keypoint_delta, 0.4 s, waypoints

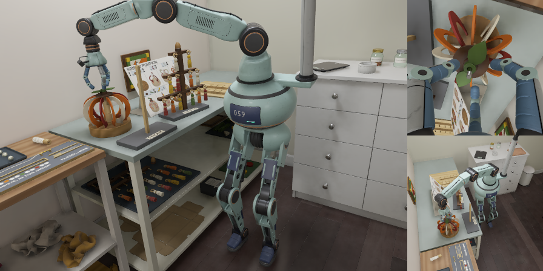R -490 304 1347, 2 100 -2, -61 3 79, 59, tips 0 -37 147, 32 19 147, -33 19 147. Base. Camera 1283, -3 40 92, 100 7 0

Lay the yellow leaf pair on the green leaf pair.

R500482500503501497497501504t500500500i500500500m499500499 B500500500
